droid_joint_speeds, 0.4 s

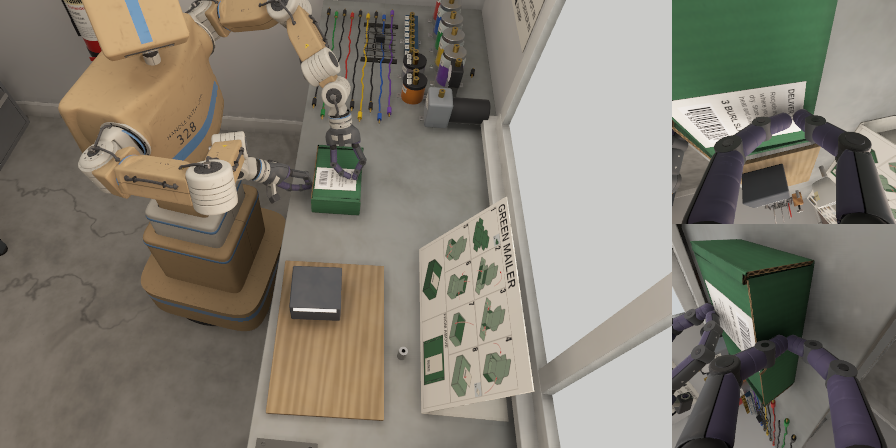R joints 110 13 -113 129 -58 -51 3, 432 -44 44, 68 38 -62, -63 -11 -77, 0, tips 0 -4 144, 0 8 147. L joints 119 -2 -122 68 -40 25 2, 540 -9 79, 26 -37 -89, 96 17 21, 1, tips 0 17 147, 0 0 142. Torso joints 363. Base. Camera 692 -817 1101, -12 53 -84, 97 25 2

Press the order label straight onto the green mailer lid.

[0.03, -0.01, -0.04, 0.00, 0.05, 0.01, 0.00, 1.00, 0.000, 0.008, -0.008, 0.000, -0.020, -0.011, 0.04, 0.07, 0.08, 0.28, -0.03, -0.17, 0.11, 1.00, 0.000, -0.007, 0.001, 0.000, 0.005, 0.001, 0.001, 0.000, 0.000, 0.000]
